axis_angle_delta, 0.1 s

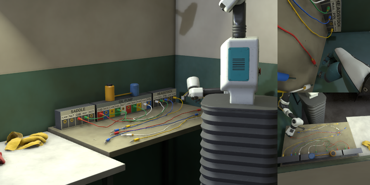R 258 -547 880, -49 -47 -74, 69 -73 0, 12, tips 15 28 125, 15 66 126, 6 44 74, -10 41 66, -21 39 60. Base. Camera -96 1880 1442, 29 -94 -20, -95 -30 -1

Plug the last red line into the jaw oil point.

position: 0.2 -0.3 -0.4; gripper: 1.2; thumb: 0.0 0.0 0.0; index: 0.0 0.0 0.0; middle: 0.0 0.0 0.0; ring: 0.0 0.0 -0.1; little: 0.0 0.0 0.0
base: 0.0 0.0 0.0
